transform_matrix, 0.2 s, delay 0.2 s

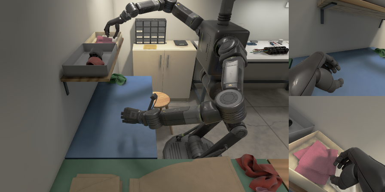R 652 -235 1208, 27 2 -96, 96 5 27, 26, tips 15 27 124, 21 67 125, 4 67 125, -12 68 122, -27 70 110. L 495 280 931, 6 -73 -68, -97 10 -20, 23, tips 15 -28 124, 21 -65 125, 4 -66 125, -13 -66 121, -28 -68 109. Base. Camera 430 1033 1538, -1 -84 -55, -100 1 0
right matrix: -0.051 0.963 0.265 0.652 0.999 0.048 0.016 -0.235 0.002 0.266 -0.964 1.208; gripper: 0.026; thumb: 0.015 0.027 0.124; index: 0.021 0.067 0.125; middle: 0.004 0.067 0.125; ring: -0.012 0.068 0.122; little: -0.027 0.070 0.110
left matrix: -0.216 -0.974 0.065 0.495 -0.678 0.102 -0.728 0.280 0.702 -0.201 -0.683 0.931; gripper: 0.023; thumb: 0.015 -0.028 0.124; index: 0.021 -0.065 0.125; middle: 0.004 -0.066 0.125; ring: -0.013 -0.066 0.121; little: -0.028 -0.068 0.109
base: 0.000 0.000 0.000

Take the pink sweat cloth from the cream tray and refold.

right matrix: -0.051 0.961 0.270 0.655 0.999 0.049 0.014 -0.234 0.000 0.271 -0.963 1.188; index: 0.021 0.068 0.125
left matrix: -0.216 -0.974 0.065 0.495 -0.678 0.102 -0.728 0.280 0.703 -0.201 -0.683 0.931; little: -0.027 -0.068 0.109
